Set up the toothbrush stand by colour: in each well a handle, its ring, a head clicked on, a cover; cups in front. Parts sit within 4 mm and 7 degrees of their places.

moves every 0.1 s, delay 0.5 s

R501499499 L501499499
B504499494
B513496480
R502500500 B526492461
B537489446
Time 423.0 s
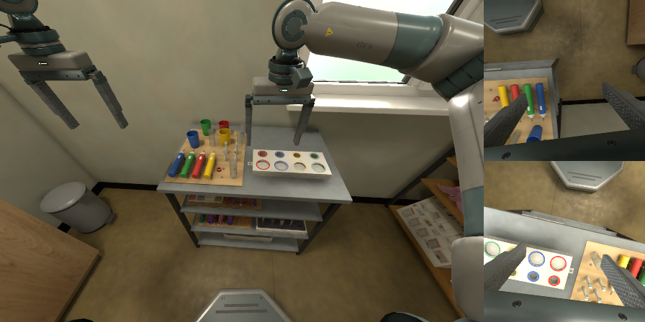C544 R524575345500600500400500499128e605520326 L401564349500600500400500499128e354511280

B542487438
B542486438
B536488446
B526492460
B512496479
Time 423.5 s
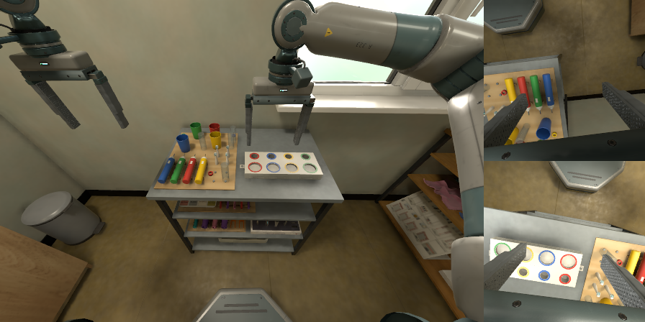C544 R524575346501600500400501499128e606520327 L401564350501600500400501499128e356511282

hold
hold
hold
hold
hold
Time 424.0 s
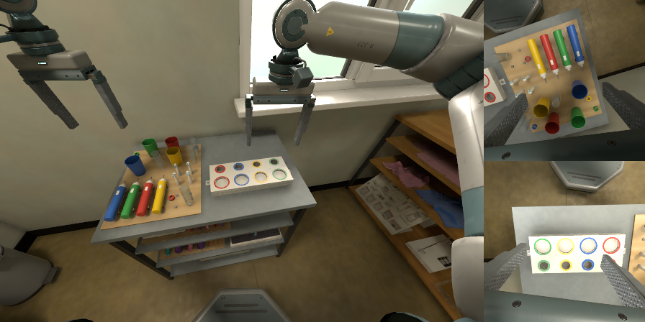C545 R523575344500600500400500499128e605520324 L400563349500600499400500499128e353511278

hold
hold
hold
hold
hold
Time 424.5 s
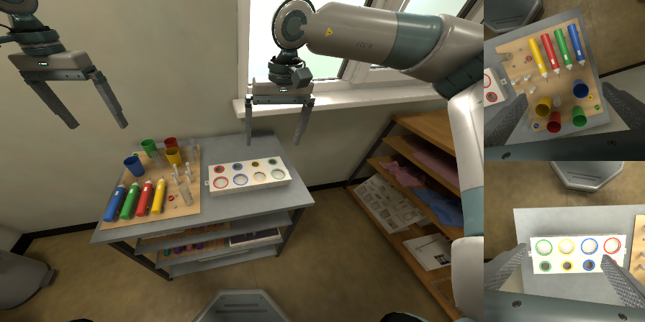C544 R524575345500600500400500499128e605520325 L401564350500600500400500499128e354511279

hold
R514499499 L501487498499500500496
R528499498 L501474497497499500483
R545499497 L502459495493498499500
R555499496 L503454493489497499486e521477514
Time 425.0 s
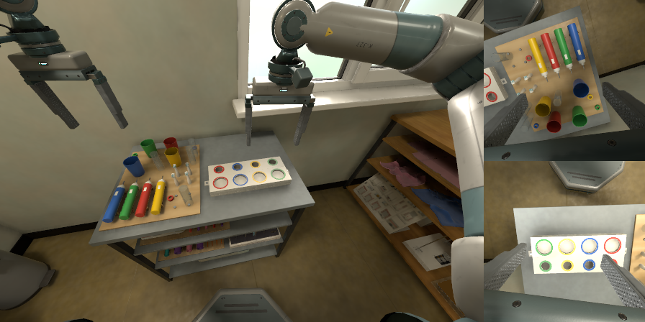C544 R524575345500600500400500499128e605520326 L401564349500600500400500499128e354511280

R560500497 L502466489486496499500
R562500497e547511470 L500486486484495499487
R561500497e545511468 L499515483484495499500
R561499497e543511466 L498538482484496499491
R561499496e541512465 L498555481486496499500
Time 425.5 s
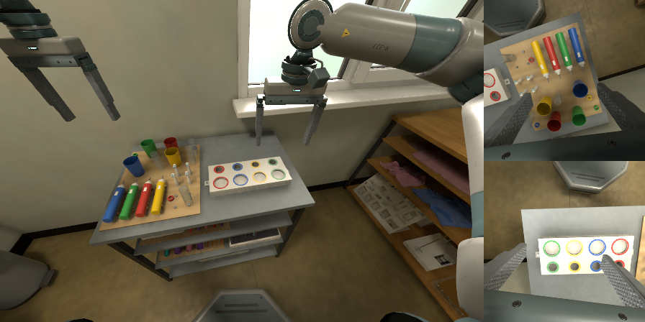C544 R535575344500600500400500499128e616522321 L401553349501600494400501497097e358507282

R562499496 L498564482487497499491
R561499496 L499567483489497499500e490530509
R562499497 L499569483489497499491e491530508
R561499497 L499569484490497499500e493529509
R560499497 L499569484490497499490e495530511
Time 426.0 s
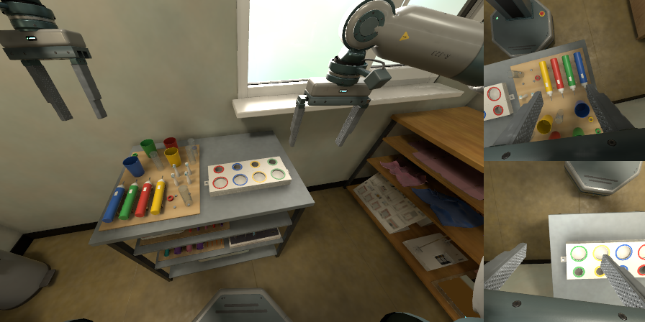C544 R563575343500600500400500499128e635527307 L400562342504595470401501490066e360508286

R552499497 L499568484490497499500e497531513
R542500497 L499568484490497499492e499531514
R525500498 L499567485490497499500e501530515
R512499498 L499565487491497499500e503529516
L499554490493498499500
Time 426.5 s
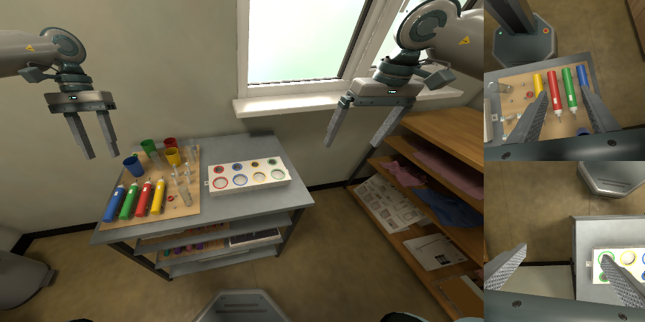C544 R585575343499600500400499499128e649533292 L399588336507590457401501486047e356521289

L499541493
R500499499 L500523497
L500510498500499500497
L500502499500500500497
hold
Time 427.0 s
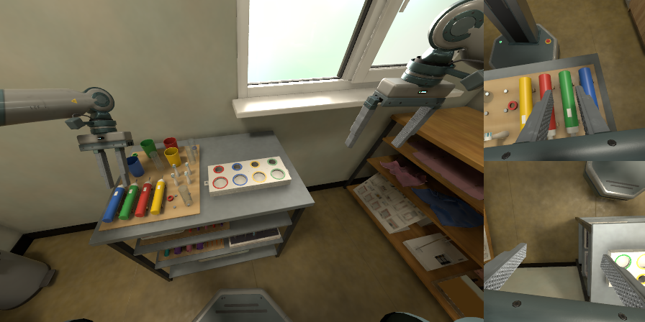C544 R596575342500600500400500499128e653535285 L399617330510582444402499482039e356533295

hold
hold
hold
hold
hold
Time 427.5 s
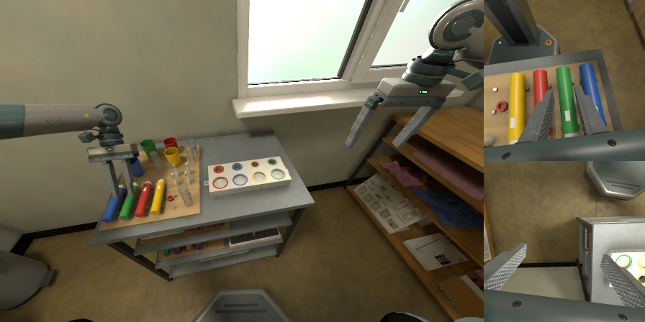C544 R596575342500600500400500499128e653535285 L399621330510582443402500482036e356536296

hold
R500499498 L500498498
hold
R500498498
L500499499
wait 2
L499510501e501510504
L499521502500499500500e500520505
L499528501
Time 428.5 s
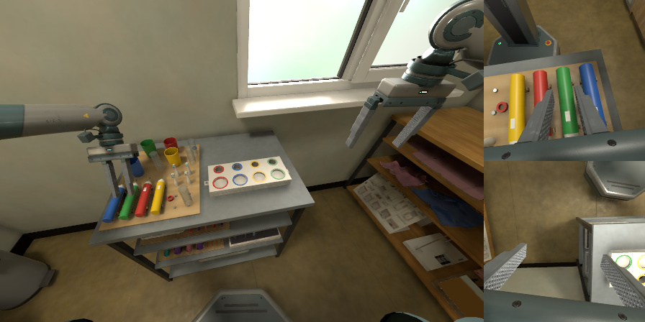C544 R596575342500600500400500499128e653535285 L399621330510582444402500482036e356536296

L499527500
L499519500
hold
hold
hold
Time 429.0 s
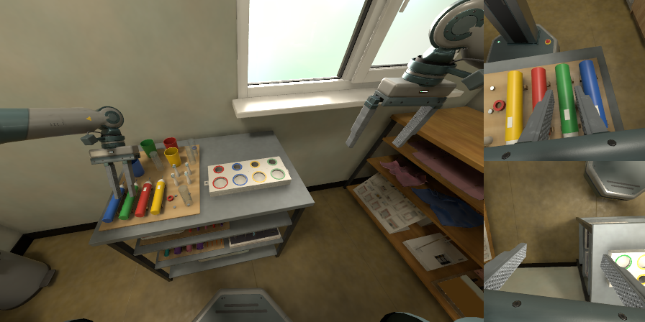C544 R596575342500600500400500499128e653535285 L399627330511582443402499481036e356541297

L500500499500500500464
hold
hold
hold
L500498499
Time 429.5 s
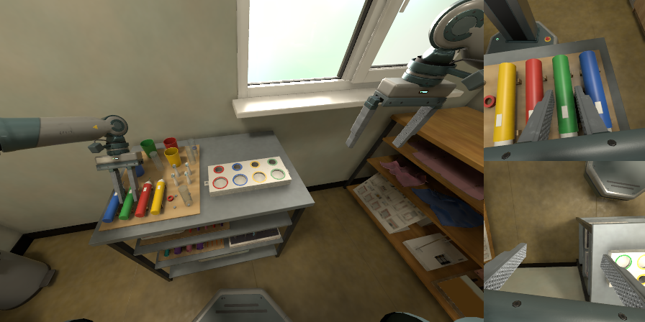C544 R596575342500600500400500499128e653535285 L399631331511582443402500481036e356543298

L500488499501500500500
L501476499503500500500
L505459502508501501500
R500499498 L511447505513501502500e493472483
L521442510517501503500e495467483
L532443514520501503500e500467489
L543450517520501502500e508468499
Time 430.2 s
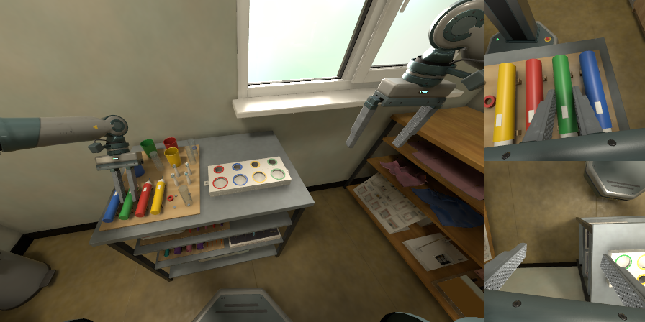C544 R596575342500600500400500499128e653535285 L399630330511582444402499481029e355542297

L551458519520501502500
L557466521519501502500
L561472521519501502500
L564477522519501502500e530473525
L565482522519501502500e535473528
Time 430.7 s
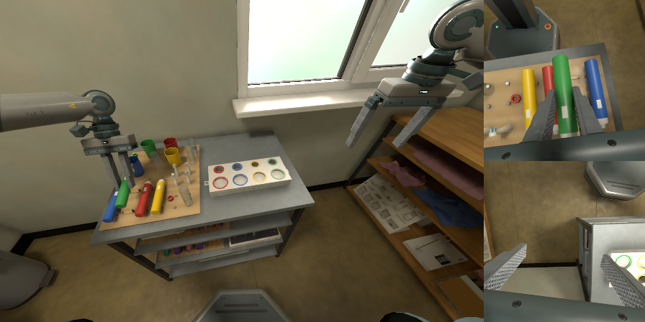C544 R596575342500600500400500499128e653535285 L406609334507592462402500482029e354530291

L566487523519501502500e540473530
L567491523519501502500e544476532
L567494523519501502500e549478533
L567496524519501502500e553479533
L567499523518501502500e557482533
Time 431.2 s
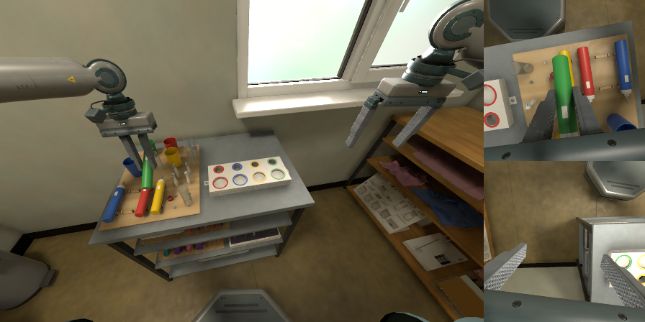C544 R596575342500600500400500499128e653535285 L430596343503599489401501484029e364518299

L567501523518501502500e561484533
L567503523519501502500e565487532
L567504523519501502500e569490530
L567505523519501502500e572494527
L566505523519502502500e574497524
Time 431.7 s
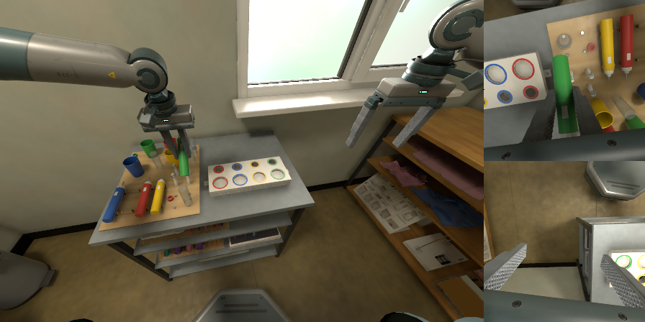C544 R596575342500600500400500499128e653535285 L457593353499599515401501485029e384508312

L566505524519502502500e576501521
L566505523519502502500e578504518
L566505523519501502500e580508514
L566505523519501502500e581511510
L565506523520501502500
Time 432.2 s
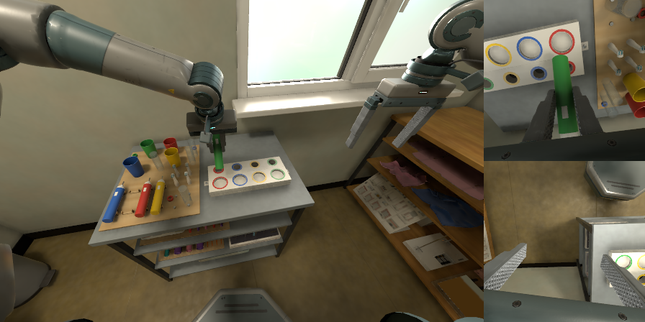C544 R596575342500600500400500499128e653535285 L485595363495591540401501487029e413503323

L564509522520501502500
L558514521520501503500
L551518518519501503500e567538503
L534522513515501502500e545543507
L517522507510501501500e524540509
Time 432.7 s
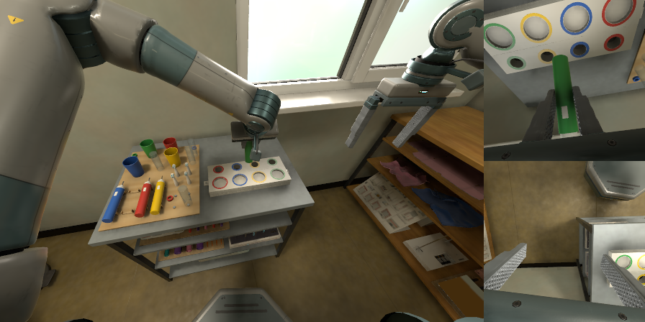C544 R596575342500600500400500499128e652535285 L515598373493576565401501489029e445506329

L504516503
hold
L499502500501500500500
L499499499
hold
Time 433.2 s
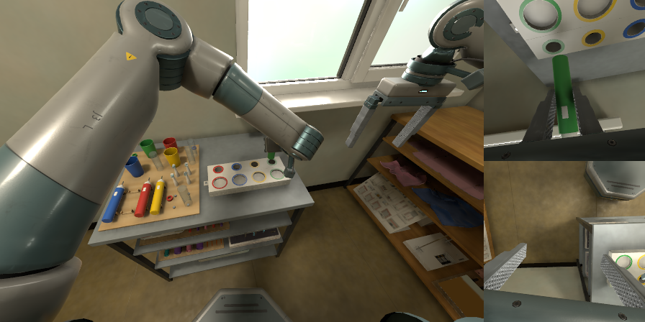C544 R596575342500600500400500499128e652535285 L534605380492560580400500490029e469519330

hold
hold
hold
L497499499
hold
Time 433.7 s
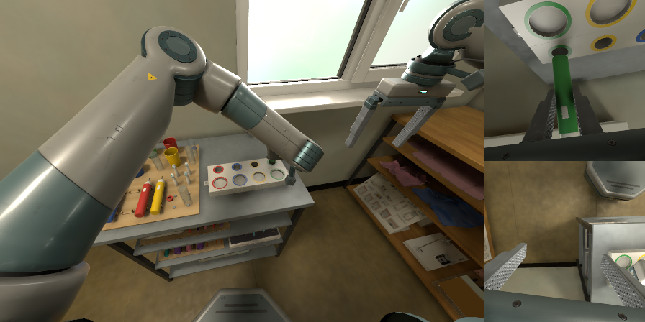C544 R596575342500600500400500499128e652535285 L535608380492557582400500491029e470522331

hold
hold
L499498499
hold
hold
L500502498
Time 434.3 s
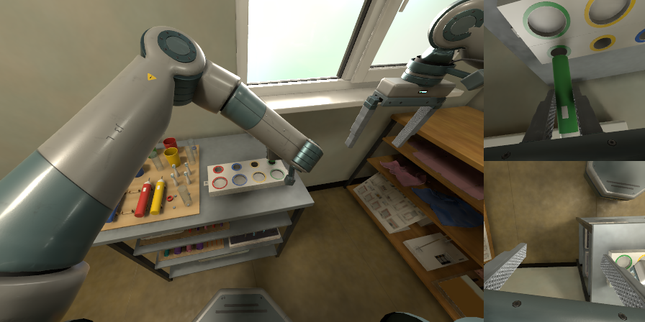C544 R596575342500600500400500499128e652535285 L534608380492557582400500491029e469522331

L500506497
L500510497e503513503
L500511498e499520506
L499514499e497526508
L499515499e498525507
L499516499
L499513499
hold
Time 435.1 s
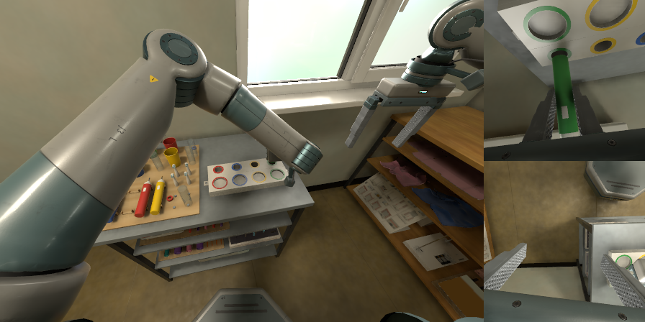C544 R596575342500600500400500499128e652535285 L535611380492557581400500491029e469525332

L499503498
hold
hold
hold
hold
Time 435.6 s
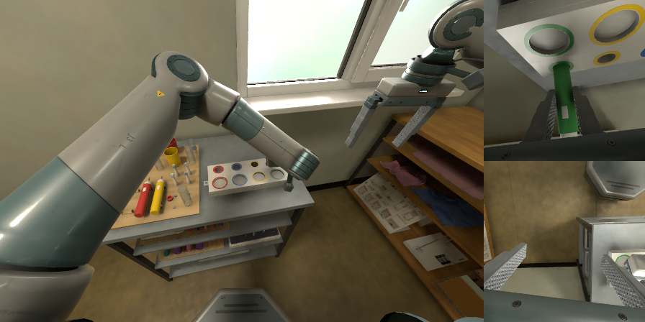C544 R596575342500600500400500499128e652535285 L535617380492557582400500490029e469532334

hold
L500498499
hold
L500499499
L500499499
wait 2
L500499499500500499511
hold
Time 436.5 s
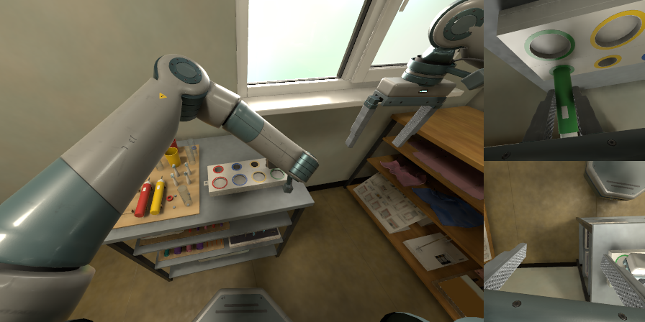C544 R596575342500600500400500499128e652535285 L535617380492557581400500490029e469532334

hold
hold
L499498497
L500494488
L499489477498500500500
L492487465492500499500
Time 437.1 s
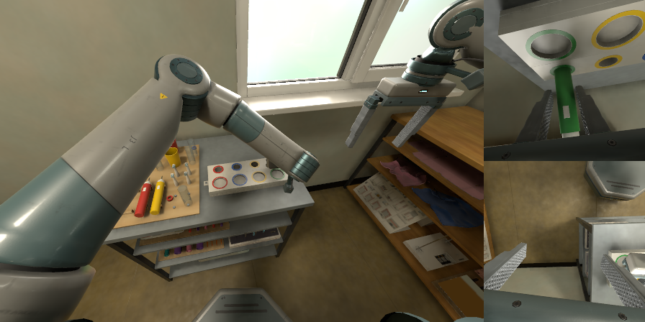C544 R596575342500600500400500499128e652535285 L535617380492558581400500490040e469532334

L481487459485499498500
L466490461479499497500
L454493465476498497500
L444496470475498497500
L438498473475498496500
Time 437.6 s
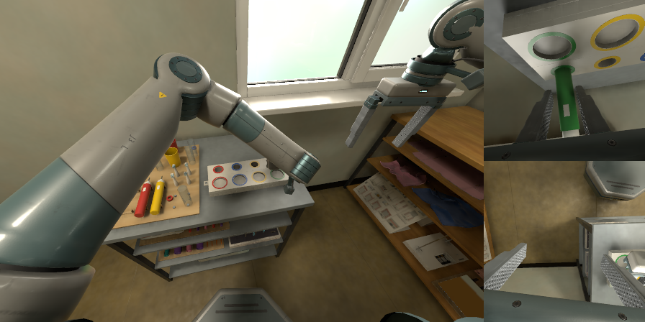C544 R596575342500600500400500499128e652535285 L535616375492558581400500491040e469530333

L433500476475499496500
L430501478475499496497
L429501480475499496500
L429501480475498497500
L429501480475498497500
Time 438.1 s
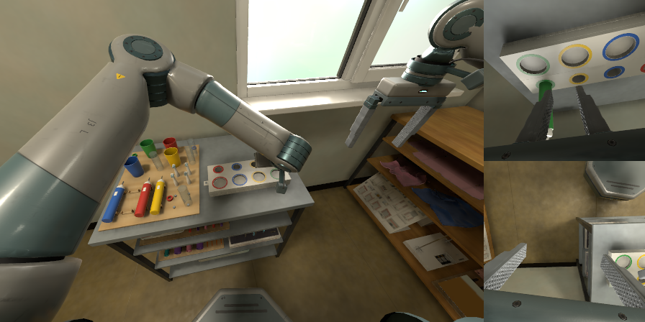C544 R596575342500600500400500499128e652535285 L520613361494579560401501489040e445524336

L429501480475498497500e424512476
L429500480476499497500e427513472
L429499480476499496500e434515470
L429499480476499497500e439517469
L430498480476498497500e445519469
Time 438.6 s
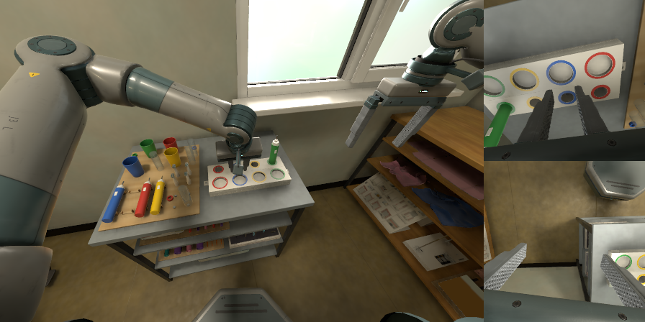C544 R596575342500600500400500499128e653535285 L489613352498596526401502486037e408526331

L430498480476499497500e451519469
L430498480476499497500e458519471
L432500481475499497500e466519475
L434503481475499497497e473519479
L440508483475499497500
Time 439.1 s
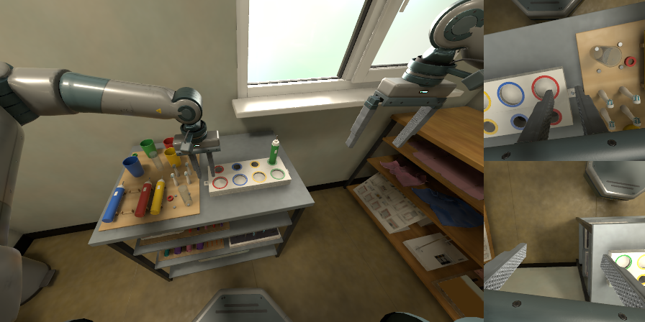C544 R596575342500600500400500499128e653535285 L463613345503600496401502485037e380532319

L448513484477499497500
L464518488482499498500
L480520492489500499500
L492516496495500500500
L498509498498500501500
